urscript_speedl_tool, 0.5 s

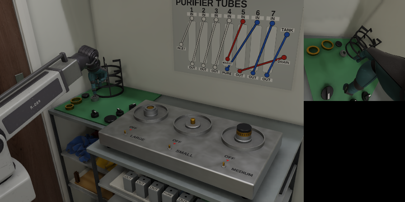R -304 579 1369, 0 100 -1, 4 1 100, 81, tips 15 -1 122, 24 95 122, 7 96 122, -8 31 78, -18 32 70. Base. Camera 706, -3 44 90, 100 7 0

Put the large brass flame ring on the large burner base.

speedl(in_tool([0.192, 0.135, 0.042, -0.01, 0.00, -0.48]), a=5)
rq_move(32)
set_thumb([0.000, 0.000, 0.000])
set_index([0.000, 0.000, 0.000])
set_middle([0.000, 0.000, 0.000])
set_ring([0.000, 0.000, 0.000])
set_little([0.000, 0.000, 0.000])
set_base([0.000, 0.000, 0.000])
